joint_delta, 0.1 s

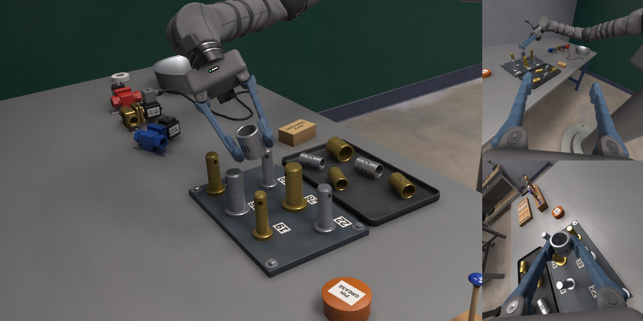R joints 50 46 -38 62 -95 75 -62, 712 -340 134, 47 68 -56, 63 -71 -32, 35. L joints 13 37 -5 121 -98 90 -76, 412 108 243, 3 -97 -24, -100 -3 1, 124. Camera 1342 37 481, -75 -48 -45, -50 86 -8

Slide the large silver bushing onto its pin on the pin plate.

R504486511440527503313465
